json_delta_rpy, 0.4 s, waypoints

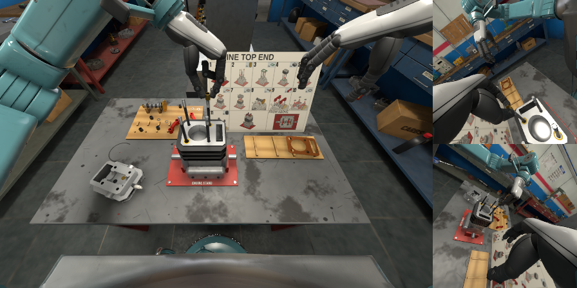R 432 -215 328, 0 0 -100, 50 87 1, 72, tips 15 3 125, 21 90 126, 4 90 126. L 463 20 296, -16 0 -99, -9 100 1, 1, tips 15 -35 124, 16 -57 125, 6 -45 63. Base. Head 0 55. Camera 181 0 495, 57 0 -82, 0 -100 0

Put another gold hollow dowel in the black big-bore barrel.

{"right": {"position": {"x": 0.0, "y": 0.1, "z": 0.0}, "thumb": {"thumb_x": 0.1, "thumb_y": -0.5, "thumb_z": 0.1}, "index": {"index_x": 0.0, "index_y": 0.2, "index_z": 0.0}, "middle": {"middle_x": 0.1, "middle_y": 0.3, "middle_z": 0.0}}, "left": {"position": {"x": -0.2, "y": 0.4, "z": -19.8}, "rotation": {"roll": -0.5, "pitch": 0.0, "yaw": 0.0}, "grip": 0.00, "thumb": {"thumb_x": 1.1, "thumb_y": -8.4, "thumb_z": -2.3}, "index": {"index_x": 0.9, "index_y": 7.8, "index_z": -2.7}, "middle": {"middle_x": -0.1, "middle_y": 0.1, "middle_z": 0.7}}, "base": {"forward": -0.1, "left": 0.2, "turn_left": 0.0}, "head": {"pan": -0.1, "tilt": 0.1}}
